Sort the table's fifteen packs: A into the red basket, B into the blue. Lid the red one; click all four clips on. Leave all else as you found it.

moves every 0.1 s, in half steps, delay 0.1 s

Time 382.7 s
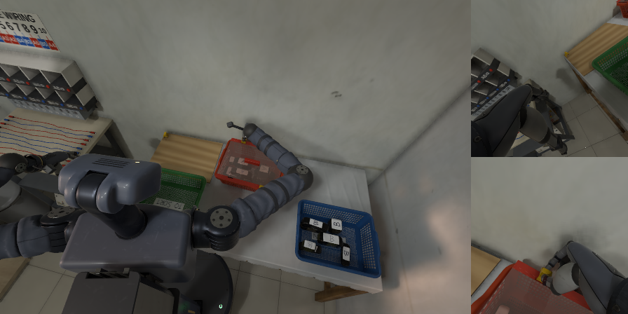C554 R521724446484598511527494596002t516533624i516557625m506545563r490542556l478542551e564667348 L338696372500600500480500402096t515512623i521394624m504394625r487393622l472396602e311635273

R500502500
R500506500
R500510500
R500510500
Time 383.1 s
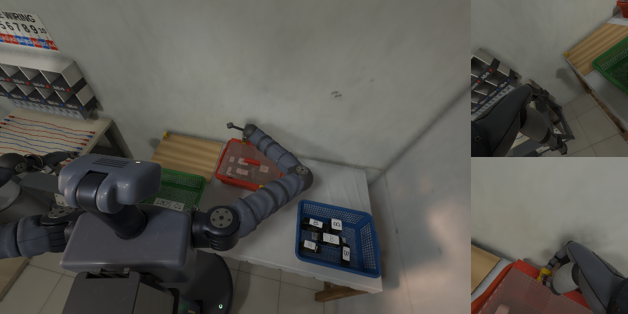C554 R521725446484598511527494596002t516533624i516557625m506545563r490542556l478542551e564668348 L338696372500600500480500402096t515512623i521394624m504394625r487393622l472396602e311635273

R500510500
R500512500
R500512500
R500510500
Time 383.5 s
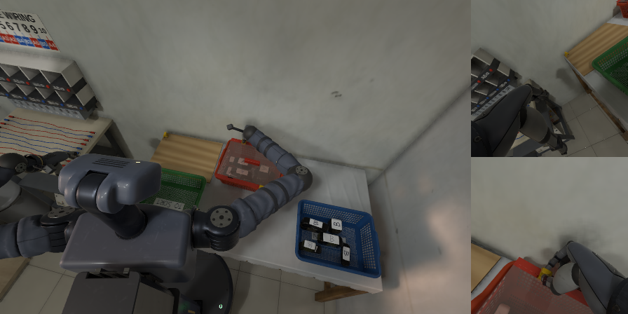C554 R521727446484598511527494596002t516533624i516557625m506545563r490542556l478542551e564669348 L338696372500600500480500402096t515512623i521394624m504394625r487393622l472396602e311635273

hold
hold
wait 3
R502512500
R502518500t501515495i503483493r500501499
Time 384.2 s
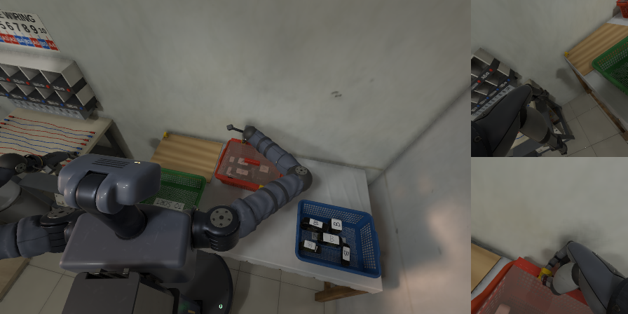C554 R521728446484598511527493596002t516533624i516557625m506545563r490542556l478542551e564669348 L338696372500600500480500402096t515512623i521394624m504394625r487393622l472396602e311635273

R502522498
R502528500
R502530500
R502532500
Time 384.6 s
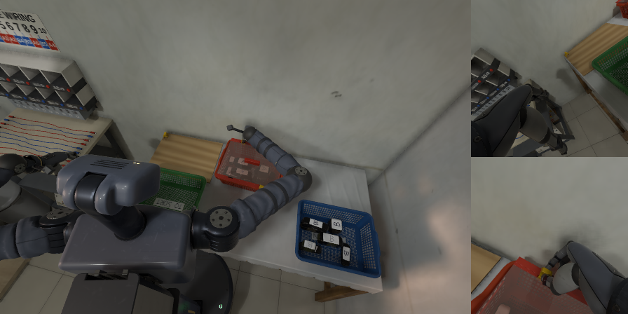C554 R521728446484598512527493596002t516534623i516557625m506545563r490543556l478542551e564669348 L337696372500600500480501402096t515512623i521394624m504394625r487393622l472396602e310635273

hold
R502530500
R502522500
R502514500
R502508500
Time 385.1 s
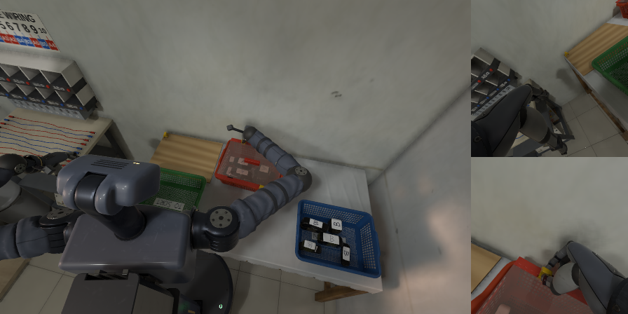C554 R521728446484598512527493596002t517534623i516557625m506545563r490543556l478542551e564670348 L338696372500600500480500402096t515512623i521394624m504394625r487393622l472396602e310635273

R502504498
hold
hold
hold
R498504500t501517494i504481492
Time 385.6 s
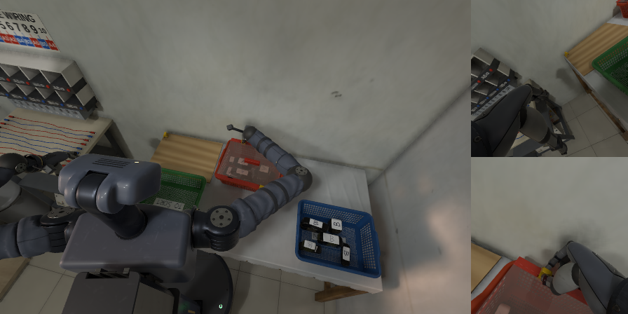C554 R521728446484598511527494596002t517534623i516557625m506545563r490543556l478542551e564669348 L338696372500600500480500402096t515512623i521394624m504394625r487393622l472396602e311635273

R495504503t501518493i504479491
Rt501520493i503478490
Ri500478490
R500512500
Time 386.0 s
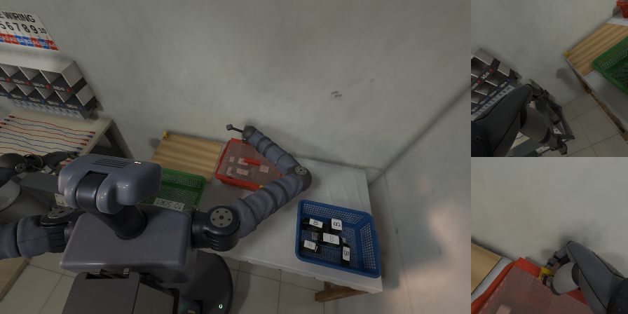C554 R520728446484598511527494596002t516534623i516557625m506545563r490543556l478542551e564669349 L338696372500600500480500402096t515512623i521394624m504394625r487393622l472396602e311635273

R500518500
R500524500
R500530500
R500534500
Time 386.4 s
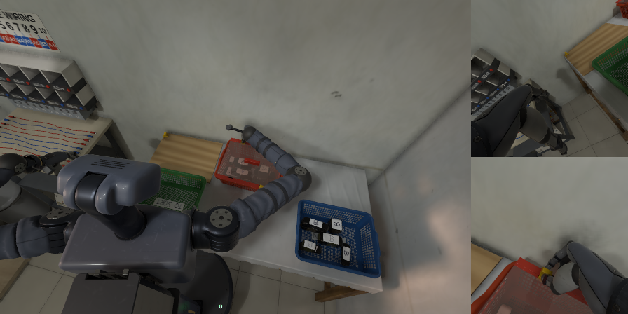C554 R520728446484598512527493596002t516534623i516557626m506545563r490543556l478542551e564670349 L338696372500600500480500402096t515512623i521394624m504394625r487393622l472396602e311635273

hold
R500536500498500498500
R500534500
R502526502
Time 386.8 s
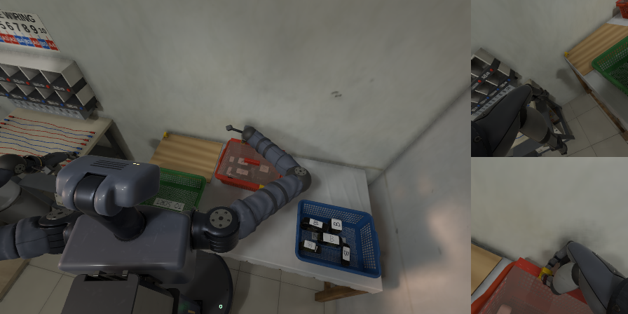C554 R520728446484598513527492596001t516535623i516558626m506545563r490543556l478542551e564670349 L337696372501600501480501402096t515512623i521394624m504394625r487393622l472396602e311635273

R502516502
R500510502
R500506502
R500504502
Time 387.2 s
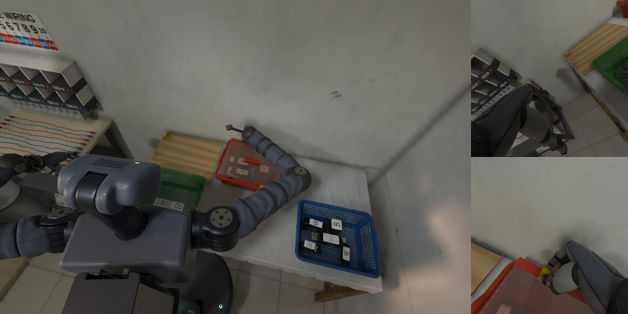C554 R520728446484598511527493596002t516534623i516557626m506545563r490543556l478542551e564670349 L338696372500600500480500402096t515512623i521394624m504394625r487393622l472396602e311635273

Re500496500
hold
hold
hold
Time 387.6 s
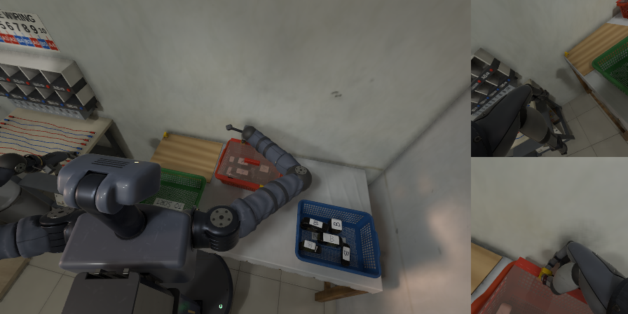C554 R520727446484598511527493596002t516534624i516557626m506545563r490543556l478542551e564669349 L338696372500600500480500402096t515512623i521394624m504394625r487393622l472396602e311635273

hold
Li499500500m500507500r500502500
Li497500500m500533494r500520501l501508504
Li495500500m501555473r501551487l503537506
Li495500500m502550457r502562457l507561486
Lm502527461r502542447l506553460
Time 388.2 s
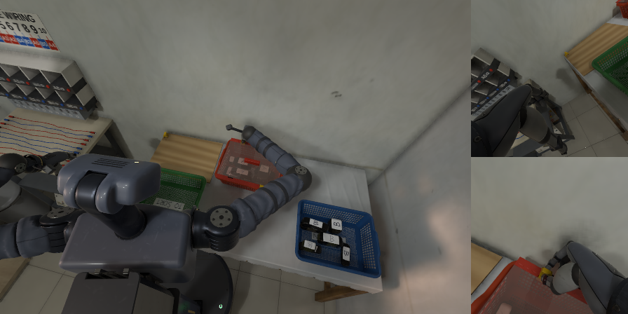C554 R520727446484598511527493596002t516534624i516557626m506545563r490543556l478542551e564669349 L338696372500600500480500402085t515512623i518395624m504429617r488418621l473409608e310635273

Lr502515463l505526456
Lm500502493r501501487l501504474
Lm500501495r500500498l500500492
Lr500500498l500500498
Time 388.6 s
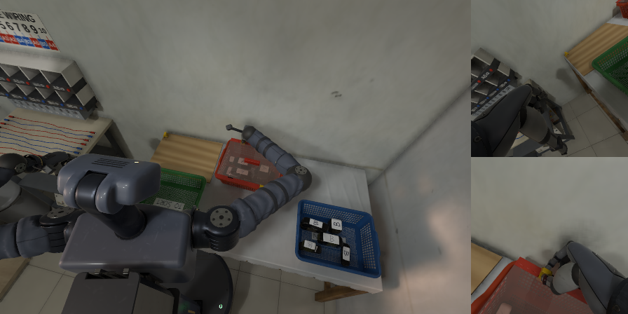C554 R520727446484598511527493596002t516534624i516557626m506545563r490543556l478542551e564669349 L338696372500600500480500402072t515512623i515395624m506456579r490461570l479462565e310635273

Lm500500497r500500498l500500498
Lr500500498
Lr500500498l500500498
Ll500500498
Lr500499499
hold
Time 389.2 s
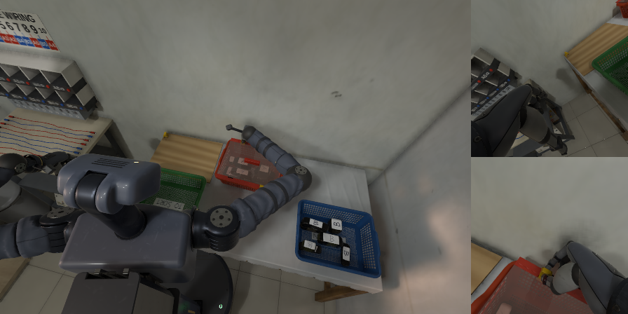C554 R520727446484598511527493596002t516534624i516557626m506545563r490543556l478542551e564669349 L338696372500600500480500402072t515512623i515395624m506456575r490460566l479461560e310635273

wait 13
R500506502 L503500504t500499500i500502501
Rt501517494i503481492m500500501r499500501l501499501 L512506518500494498500t500491502i500515502
R500508502t500508497i501492496m500500502r500497503l500500503 L523512534499486494500t500488501i500517501
Rt499498500i499504499m500500506r500497506l501498507 L535518552498480492500t500485501i500513500
Rt499495501i499508500m500499509r500499505l501498507 L541522563500474490500t500489500i500510500
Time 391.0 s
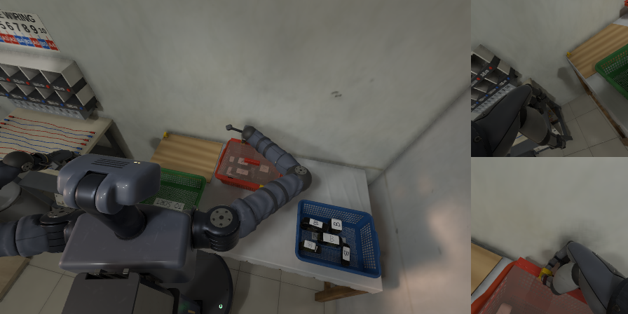C554 R520728446484598511527493596002t516534623i516557625m506545564r490541558l478542553e564669349 L341697377503600500487500401054t515502625i515410625m506456575r490460566l479461560e309636278

Ri499508500r500500504 L547526570500470488500t500489500i500513500
R500504502t498494502i499505501r500500502l500499503 L549526572500466488500t500488500
R500488500m500500502r500500502 L549526570502464487500t500489500i500505500
R500464500t498494501r500500502 L548524568504464487500t500496500i500505500m500500499l500500499
